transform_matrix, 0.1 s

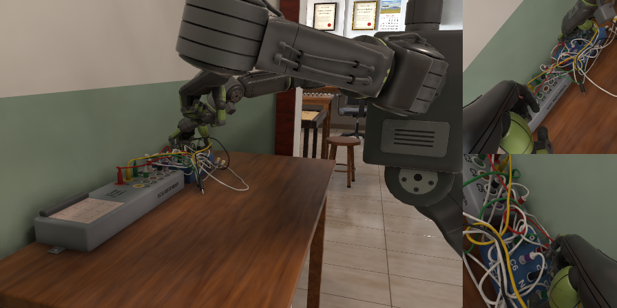R 609 -99 68, 17 -10 -98, 79 60 8, 38, tips 15 10 109, 15 85 110, 6 43 77, -10 40 66, -21 39 59. L 423 148 193, 0 1 -100, -96 26 1, 13, tips 17 -27 106, 18 -67 108, 7 -44 74, -10 -40 66, -21 -39 60. Base. Camera 33 881 333, 40 -89 -23, -91 -41 1
right matrix: -0.584 0.794 0.171 0.609 0.791 0.603 -0.099 -0.099 -0.182 0.077 -0.980 0.068; gripper: 0.038; thumb: 0.015 0.010 0.109; index: 0.015 0.085 0.110; middle: 0.006 0.043 0.077; ring: -0.010 0.040 0.066; little: -0.021 0.039 0.059
left matrix: -0.263 -0.965 -0.004 0.423 -0.965 0.263 0.005 0.148 -0.004 0.005 -1.000 0.193; gripper: 0.013; thumb: 0.017 -0.027 0.106; index: 0.018 -0.067 0.108; middle: 0.007 -0.044 0.074; ring: -0.010 -0.040 0.066; little: -0.021 -0.039 0.060
base: 0.000 0.000 0.000

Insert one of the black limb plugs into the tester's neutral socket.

right matrix: -0.586 0.792 0.168 0.606 0.790 0.605 -0.099 -0.093 -0.180 0.074 -0.981 0.080; gripper: 0.036; thumb: 0.015 0.013 0.109; index: 0.015 0.083 0.111; middle: 0.006 0.045 0.078; little: -0.021 0.040 0.059
left matrix: -0.263 -0.965 -0.004 0.423 -0.965 0.263 0.005 0.149 -0.003 0.005 -1.000 0.193; thumb: 0.018 -0.026 0.106; middle: 0.007 -0.044 0.073
